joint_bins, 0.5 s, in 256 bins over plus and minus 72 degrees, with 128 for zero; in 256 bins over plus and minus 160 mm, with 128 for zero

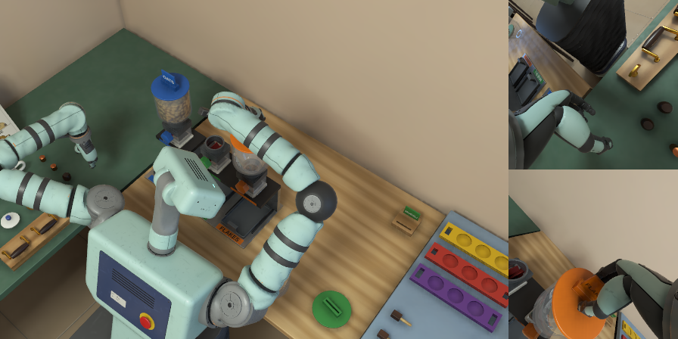R joints 151 47 -74 93 138 -124 124, 502 4 382, 1 -1 -100, 100 -3 1, 27, tips 12 19 104, 17 58 105, 4 59 105. L joints 102 147 -86 131 142 -96 -61, 291 498 123, 6 54 -84, 4 84 54, 31, tips 13 -9 104, 12 -69 105, 5 -37 62. Torso joints 76. Base. Camera -247 -555 1478, 48 35 -80, 58 -81 -1

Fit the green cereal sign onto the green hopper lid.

132 126 129 117 133 122 124 83 128 129 128 128 128 128 128 128 128 128 128 128 128 128 128 128 99 128 128 128 128 128 128 128 128 128 128 128 128 128
